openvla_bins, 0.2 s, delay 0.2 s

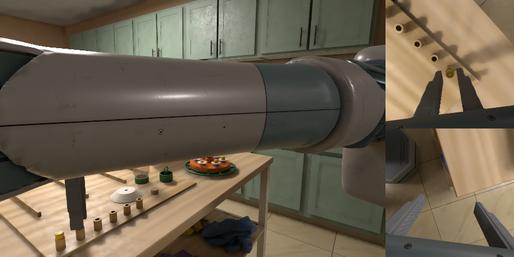R 423 -39 1105, -20 98 6, -46 -15 87, 97. L -249 196 507, 0 99 16, 26 16 -95, 28. Base. Camera 1154, 0 -99 -17

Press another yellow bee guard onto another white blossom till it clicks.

128 128 128 128 128 128 193 128 128 128 128 128 128 55 128 128 128
